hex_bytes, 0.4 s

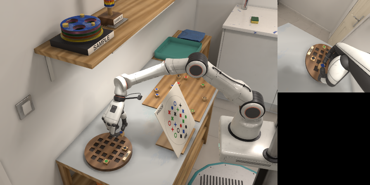R -126 1122 1112, 12 99 0, -55 7 -83, 9, tips 24 42 155, 25 83 158, 9 62 97, -14 58 87, -30 57 78. Base. Camera 1971, -1 60 80, 100 2 0

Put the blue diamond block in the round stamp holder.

9F8B6A8CC82982E754FFF800800800800800800800800800800800800800800800800800800
